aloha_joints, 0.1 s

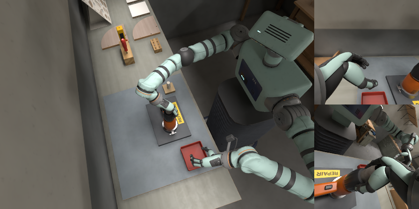R joints 99 16 -50 38 160 -134 -38, 530 29 1052, -1 0 -100, -74 67 1, 46, tips 14 9 105, 18 68 106, 3 67 106. L joints 16 98 3 130 -117 49 -101, 471 266 1090, 24 -67 -71, -94 -34 0, 46, tips 13 -10 104, 18 -69 105, 4 -69 105. Torso joints 227. Base. Camera 617 421 1894, -4 -47 -88, -96 26 -9
[0.283, 1.705, 0.056, 2.262, -2.042, 0.863, -1.769, 0.57, 0.013, -0.010, 0.104, 0.018, -0.069, 0.105, 0.004, -0.069, 0.105, 1.728, 0.275, -0.873, 0.661, 2.792, -2.345, -0.664, 0.57, 0.014, 0.009, 0.105, 0.018, 0.068, 0.106, 0.003, 0.067, 0.106, 0.227, 0.000, 0.000, 0.000]

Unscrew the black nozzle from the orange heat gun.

[0.294, 1.706, 0.045, 2.264, -2.046, 0.866, -1.765, 0.57, 0.012, -0.010, 0.104, 0.018, -0.070, 0.105, 0.004, -0.068, 0.105, 1.658, 0.374, -0.858, 0.879, 2.643, -2.111, -0.548, 0.60, 0.014, 0.008, 0.105, 0.018, 0.070, 0.106, 0.003, 0.069, 0.106, 0.228, 0.000, 0.000, 0.000]
